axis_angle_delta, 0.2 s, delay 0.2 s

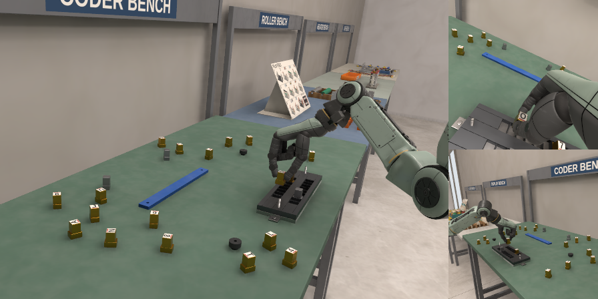R 471 -242 941, 8 24 -97, 99 -11 5, 4, tips 20 40 148, 21 73 150, 8 54 75, -14 52 68. Base. Camera 290 787 1323, 30 -90 -31, -93 -35 9

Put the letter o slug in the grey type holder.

position: 0.1 0.2 -1.1; rotation: -0.70 0.61 0.36 1.3; gripper: 0.0; thumb: 0.2 1.3 -0.4; index: 0.2 -1.3 -0.4; middle: 0.0 0.0 0.1; ring: 0.0 0.0 0.0
